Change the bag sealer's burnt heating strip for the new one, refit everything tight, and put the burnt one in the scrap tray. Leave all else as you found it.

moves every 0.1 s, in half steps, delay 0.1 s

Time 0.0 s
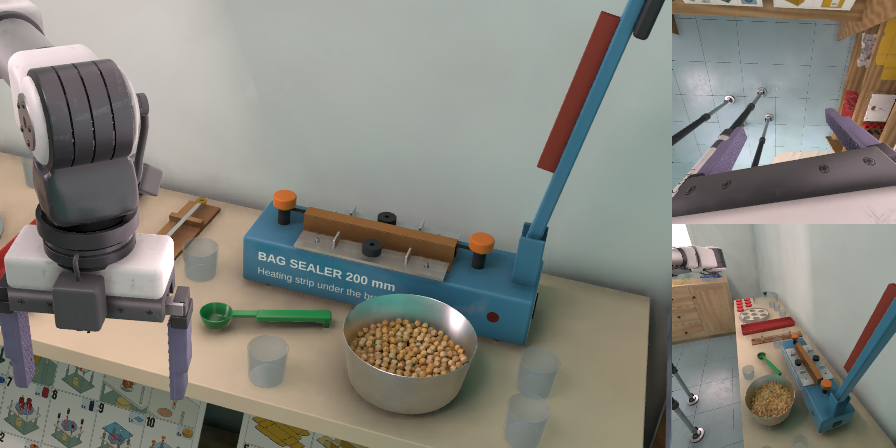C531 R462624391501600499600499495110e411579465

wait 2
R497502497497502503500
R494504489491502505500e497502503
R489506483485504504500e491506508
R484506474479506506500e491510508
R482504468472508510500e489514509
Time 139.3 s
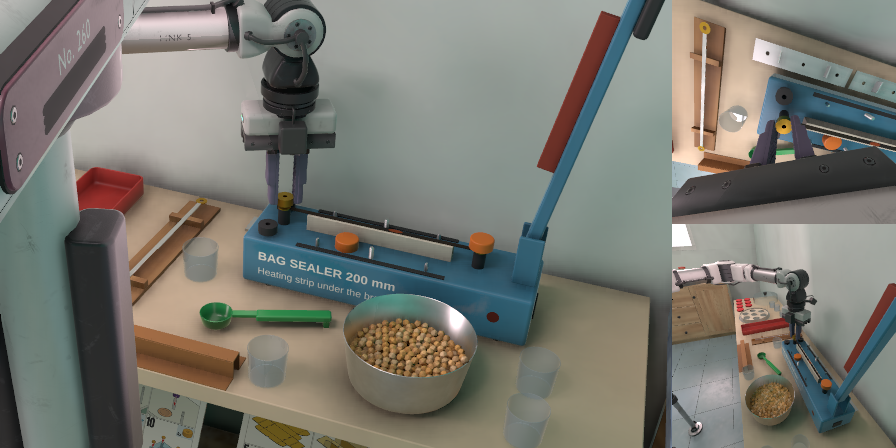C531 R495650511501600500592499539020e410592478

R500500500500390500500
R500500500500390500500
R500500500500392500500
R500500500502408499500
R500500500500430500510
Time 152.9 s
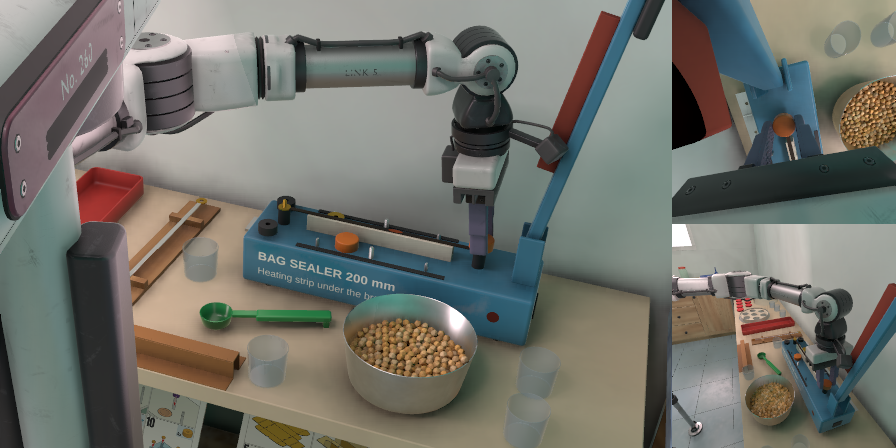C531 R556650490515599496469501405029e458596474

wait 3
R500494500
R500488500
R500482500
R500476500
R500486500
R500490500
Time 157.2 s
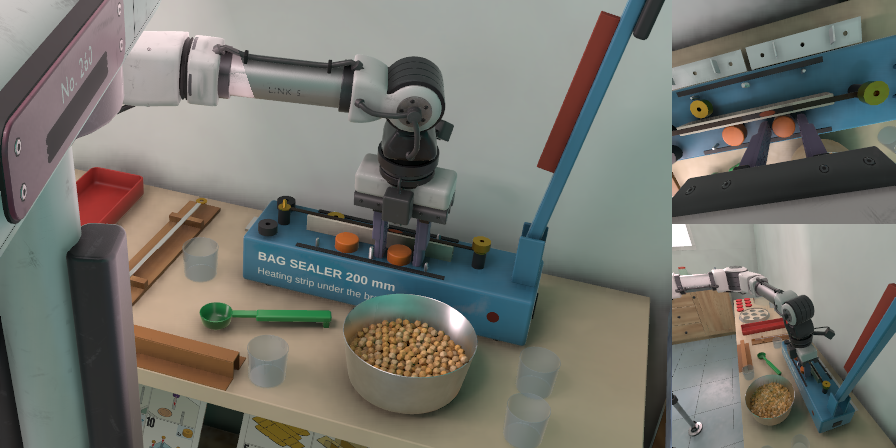C531 R532657492506599513595499470038e438595479

R500476497500502500500
R502464496500508500500
R506460495498520501495
R517462496498544504500
R529468497497568505500e523484497
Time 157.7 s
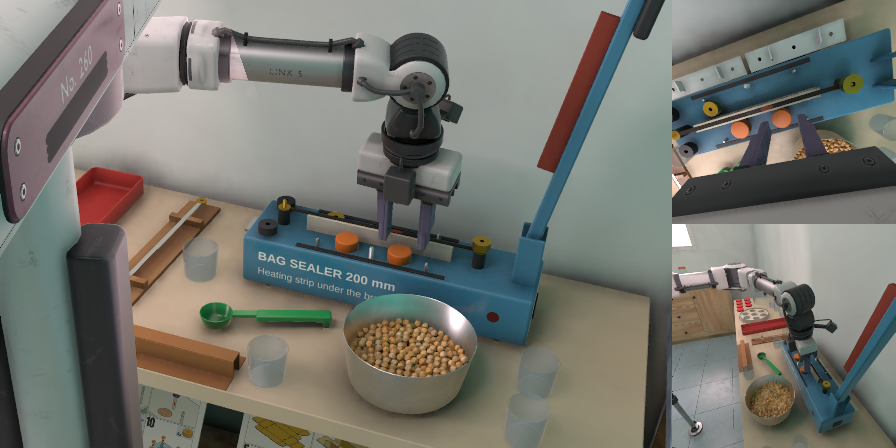C531 R533648491507599512588500453034e439592479

R537476498497584505500e532482495
R541482500498590504500e536492494
R540484501500592503500e536500494
R540482501500594500500e533496494
R540484498502594499500e531502493
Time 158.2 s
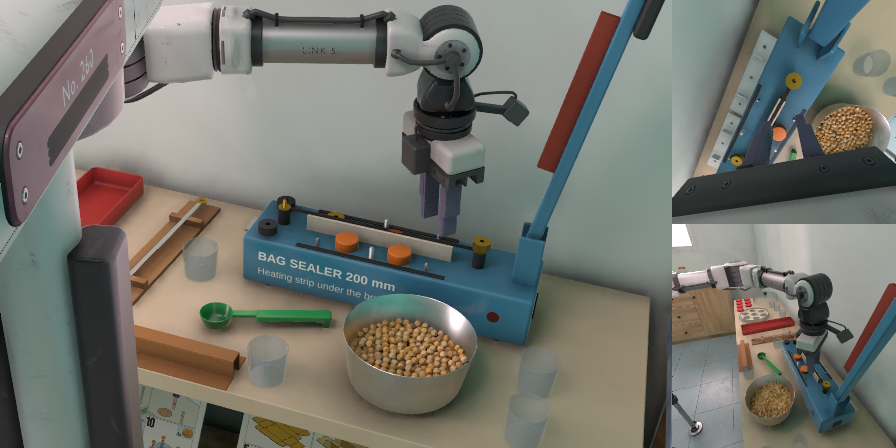C531 R544643491510599504524501403033e448589477

R538484500503592497500e532500492
R538488500503592497500e535498489
R537492501503586495500e536506491
R530500502503568495500e525508493
R520516499502546496500
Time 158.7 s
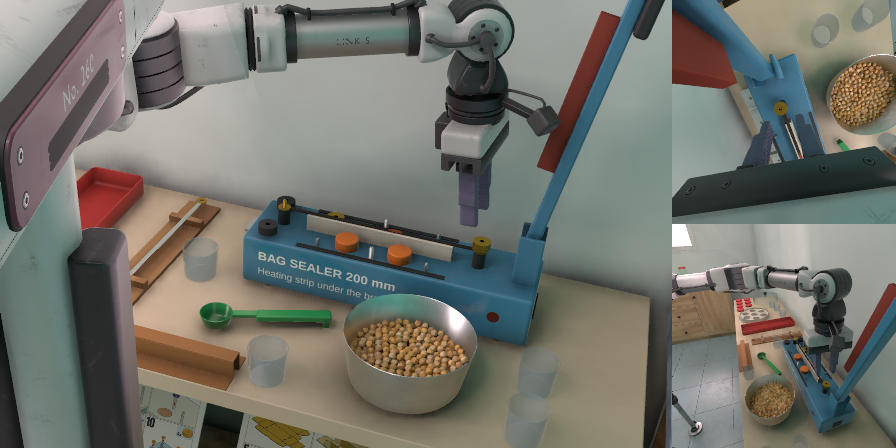C531 R554640491514599497448505415033e457590475

R510526500502524499500
R503526500
R500516500
hold
hold
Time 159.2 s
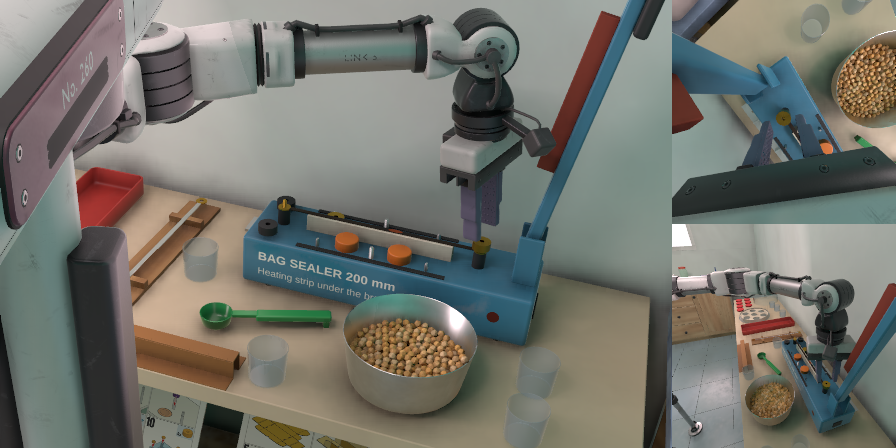C531 R555645491515599496439506421033e458593474

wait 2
R500510500e498496501
R503520500
R504526499
R503526497
R503512500499500498500
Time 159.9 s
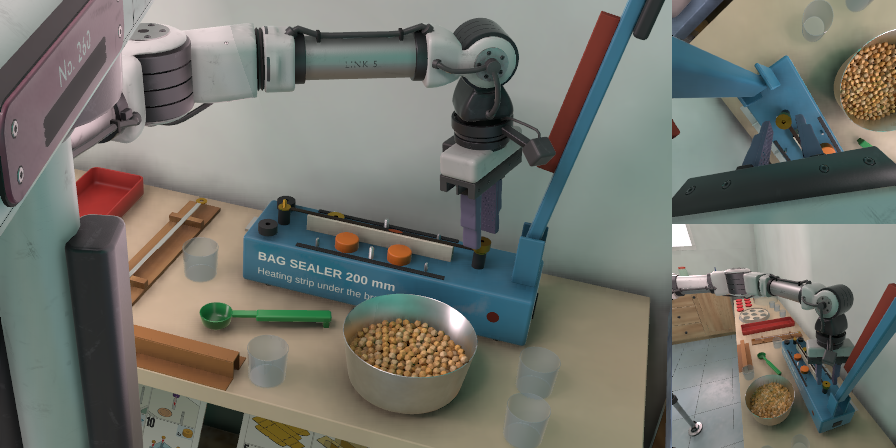C531 R556649490515599496439506421033e458595474

R500504500
hold
R500500500500500500467
hold
hold
hold
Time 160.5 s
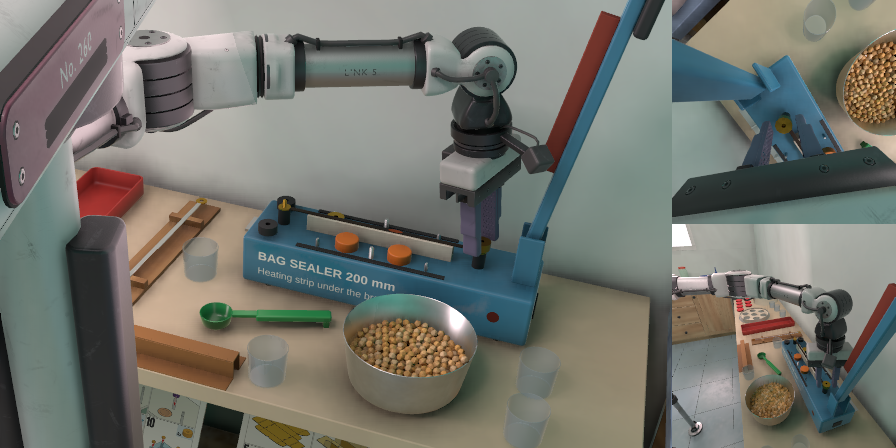C531 R556650491515599496439506421033e458595474

hold
hold
hold
hold
R500500500497472503500
R500500500493442503500
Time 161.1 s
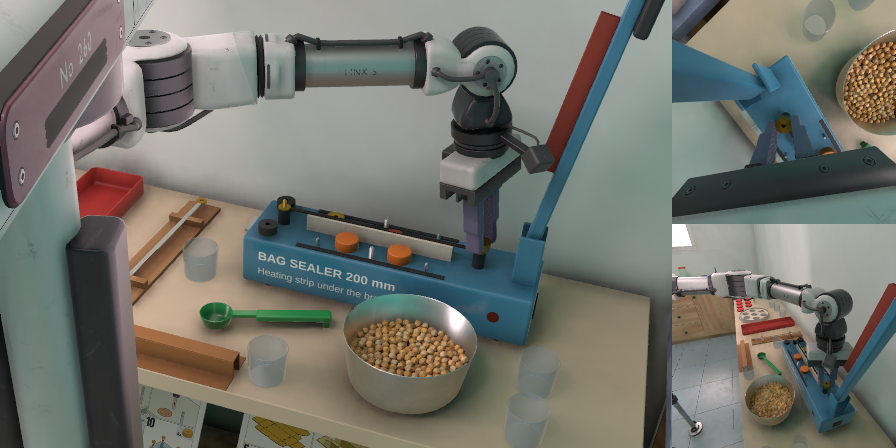C531 R556650491515599496446505416020e459595474

R500500500488416502500e498496501
R500500500484400503500
R500500500483392504500
R500500500483390504500e500498500
R500500500483390504500
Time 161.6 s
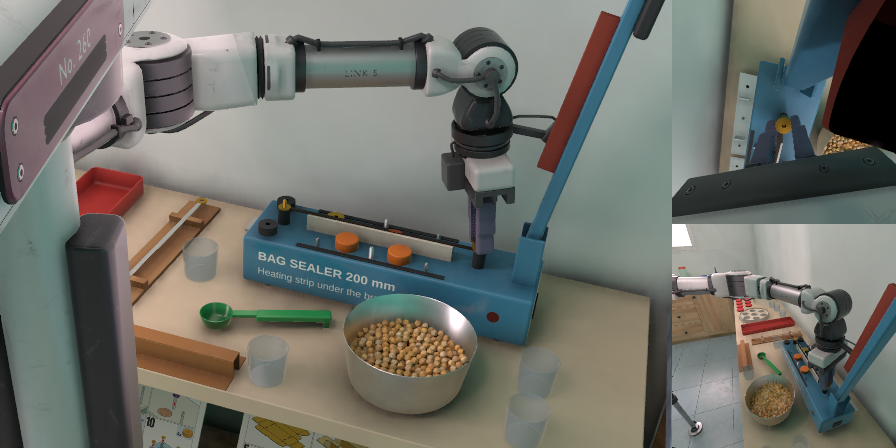C531 R556650490515599497533492406020e458595474

R500500500483392504500
R500500500481392502500e500504500
R500500500483390501500
R498500501483390501500e497496503
R498500501483390501500
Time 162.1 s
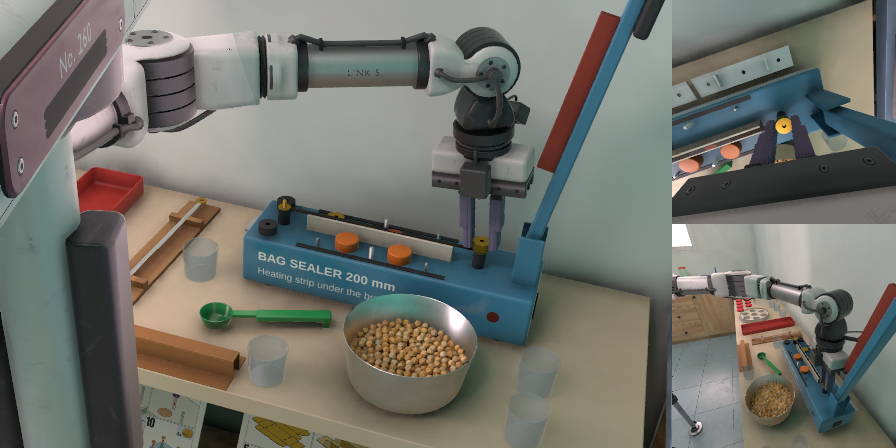C531 R556650490514599496597485482021e459595474

R498500501484390503500
R498500501484394503500e498504501
R498500501487408503500
R498500501491430502500e498498501
R498502501496460501500
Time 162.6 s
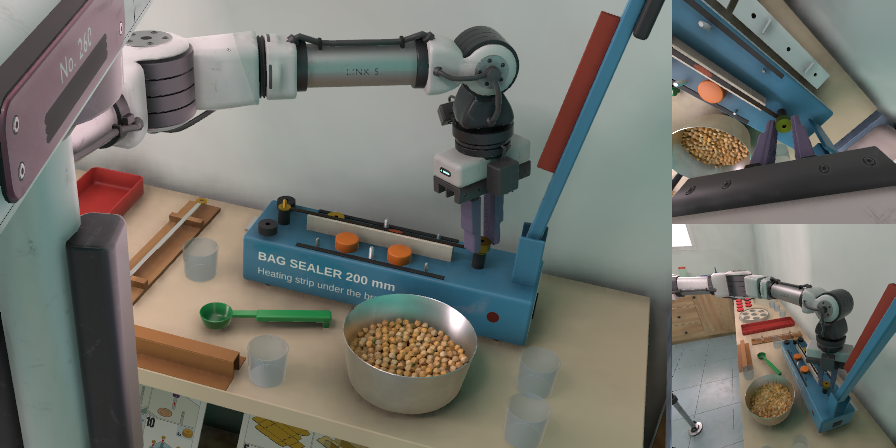C531 R556650490515599495575492565020e459595474

hold
hold
hold
R498502501500502500510
R498502501500508500509
R498502501504526499500
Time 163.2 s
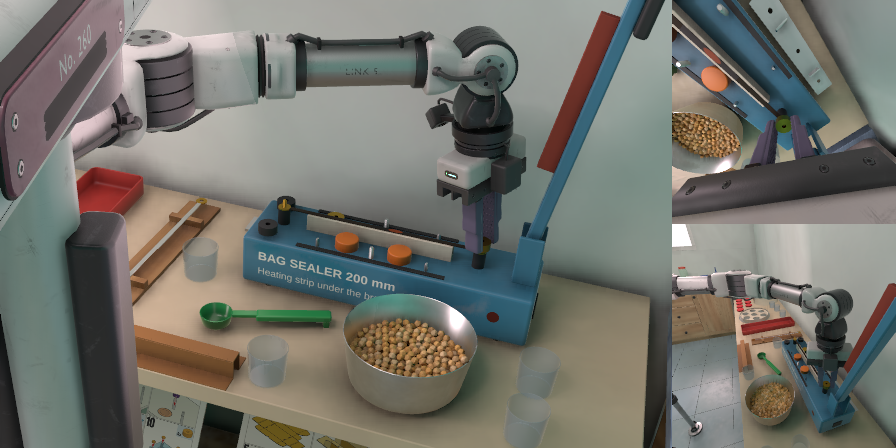C531 R556650491515599495572493569030e459595474

R500500500507548497500
R500498500510574497500e500496500
R500500500513594497500
R500500500515604496500e503498500
R500502500515606496500
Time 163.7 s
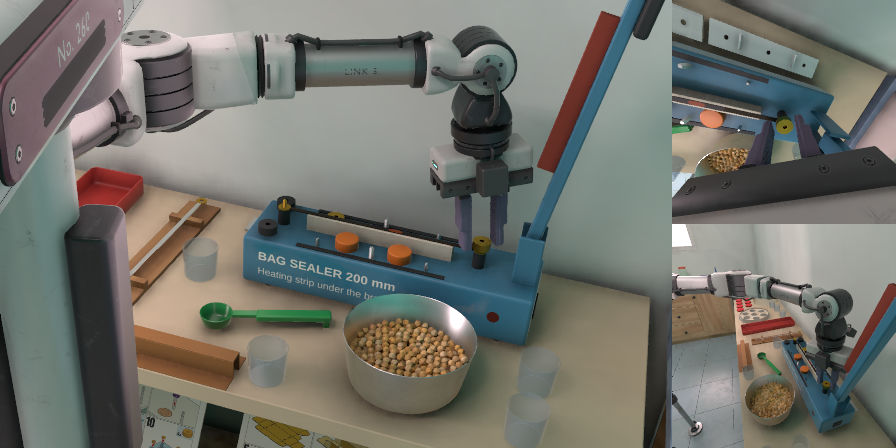C531 R556650491515599495599485503029e458595474

R500498500515604496500e500498500
R500498500515604496500
R500500500515606496500e500498500
R500502500515606496500
R500500500515604496500e500498500
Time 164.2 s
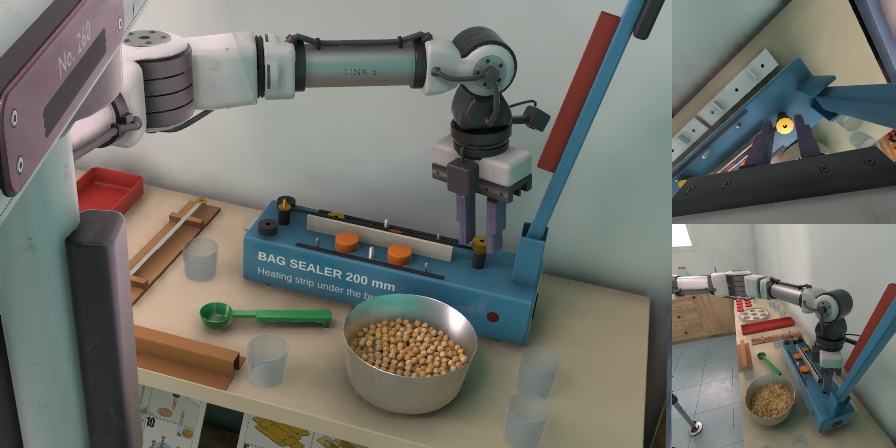C531 R556650491515599495555488417029e458596474

R500500500515604496500
R500500500516604497500
R500500500516604497500e500496500
R502498499515606496500
R500498500515606496500e500500500
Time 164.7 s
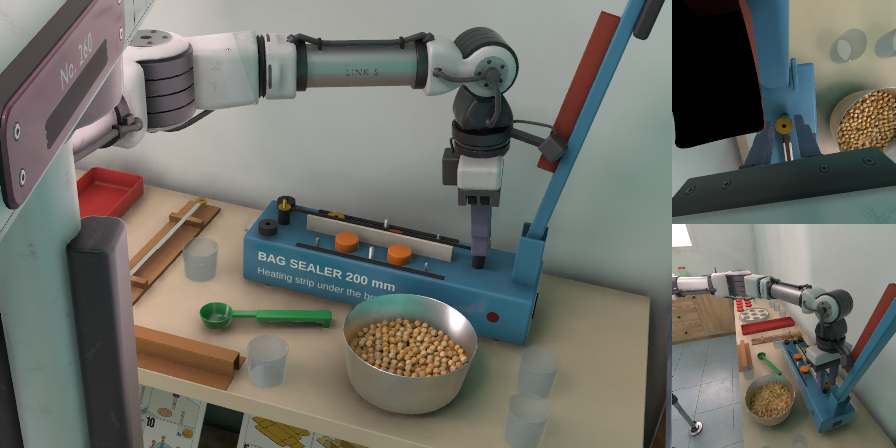C531 R556650491514599496460502408029e459596474

R500498500515604496500
R500502500515604496500e500500500
R500504500515604496500
R500500500515606496500e498498501
R500500500515606496500
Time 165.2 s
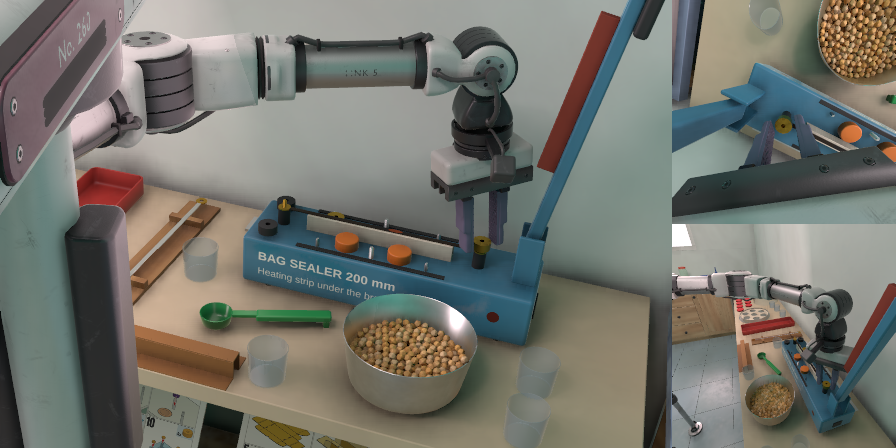C531 R556650490515599496402514484029e458596474

R500498500513600497500e500496500
R500500500510582497500
R500500500509560498480
R500500500506538498500
R500500500
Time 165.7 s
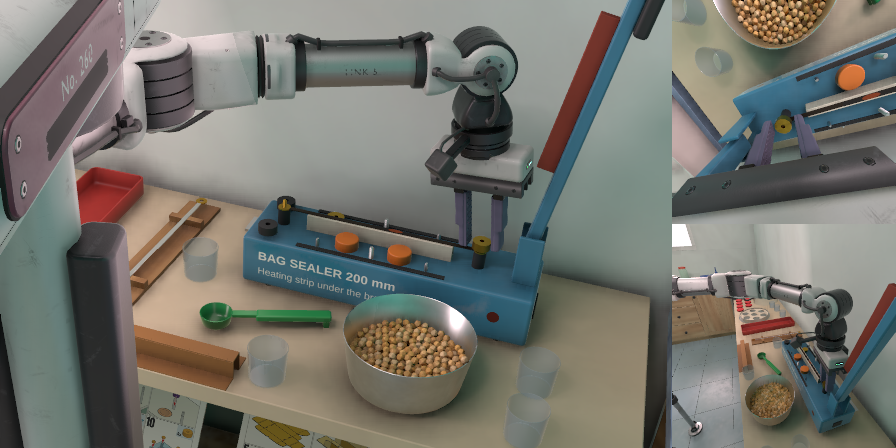C531 R556650490515599496415515550029e458596474

R498500501497486500500
R498500501494458502500e500494500
R500500500490426503500
R500500500487404503500
R498500501485396504500e503498500
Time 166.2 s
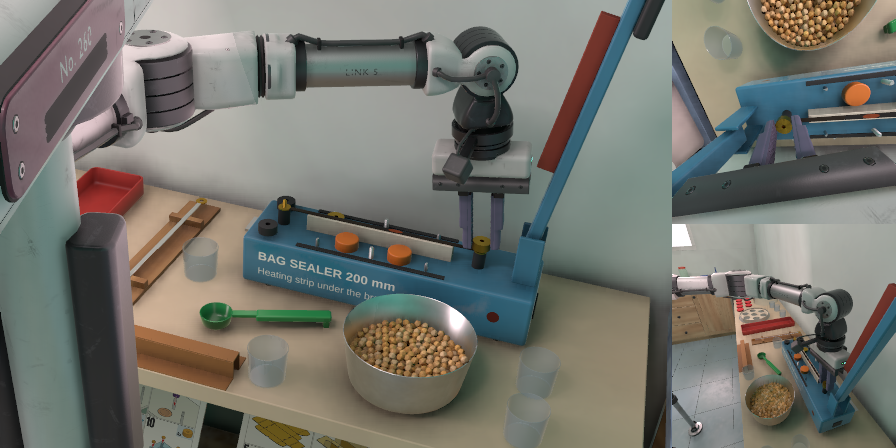C531 R556650490515599496401515503022e458596474

R498500501485394504500
R498500501485394504500e500500500
R500502500485396504500
R500502500485396504500e500500500
R500502500485394504500
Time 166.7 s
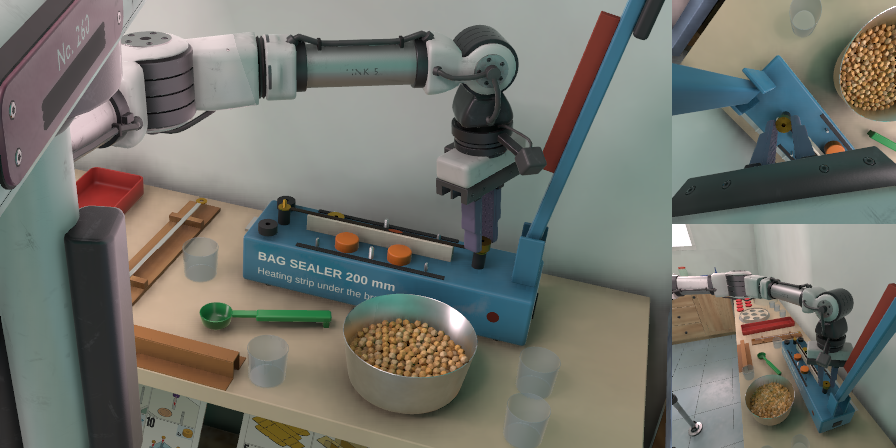C531 R556650491515599496444505418020e459596474

R500502500485394504500e500498500
R500502500485394504500
R500500500484394503500e501498502
R500500500483394504500
R501500502483394504500e502500499
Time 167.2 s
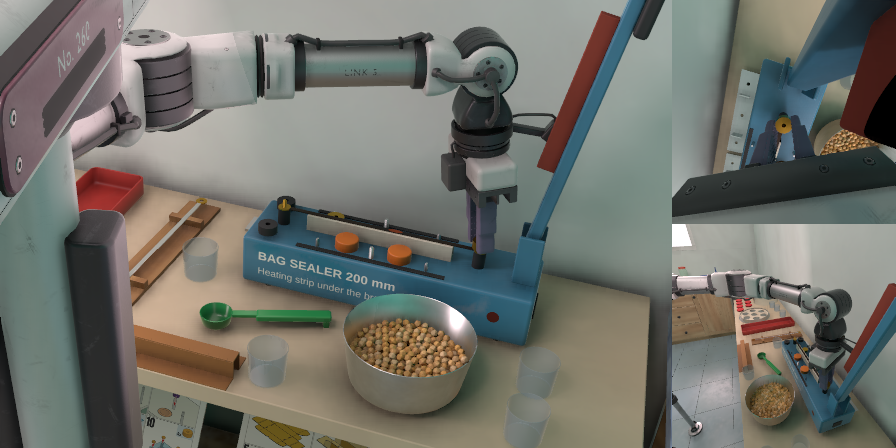C531 R556650490514599497539491408021e458595474

R501500502484394503500
R501500502483394501500e498496501
R501500502483394501500
R500500503483394501500
R500500503484394503500e496500501
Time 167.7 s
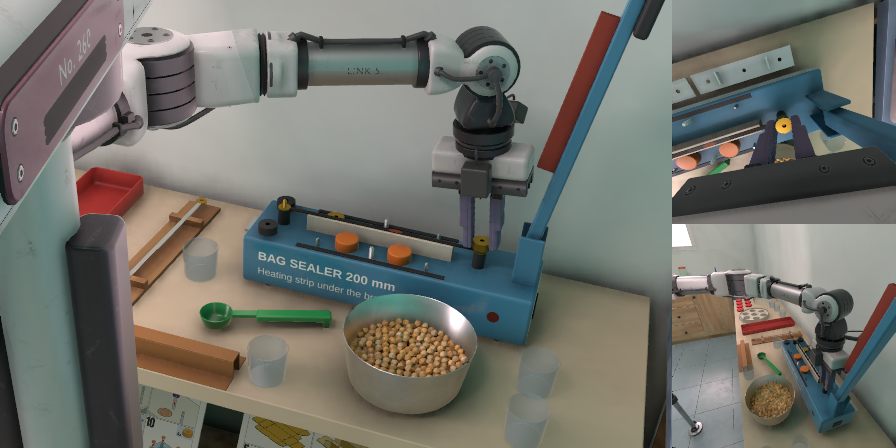C531 R556650490514599496598485484021e459595474

R500500503484394503500
R500500503487398503500
R498500501488416502500
R498502501493438501510e494496502
R498502501496462501508
